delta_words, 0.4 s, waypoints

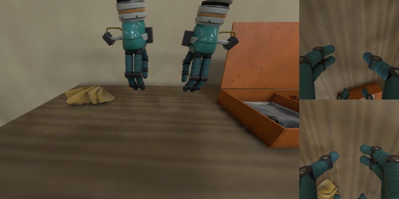R 118 102 308, -8 98 19, 1 19 -98, 39, tips 0 -29 145, 12 28 147, -12 27 146. L -24 94 311, 9 98 20, 22 -22 95, 52, tips 0 35 146, 12 -34 147, -12 -34 146. Base. Head 0 28. Camera 270, 0 47 88, 100 0 0

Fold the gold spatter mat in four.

R right 1 tipaway 0 open 1t500500500i500500500m500500500 L right 1 tipaway 0 open 1t500500500i500500500m500500500 B500549501
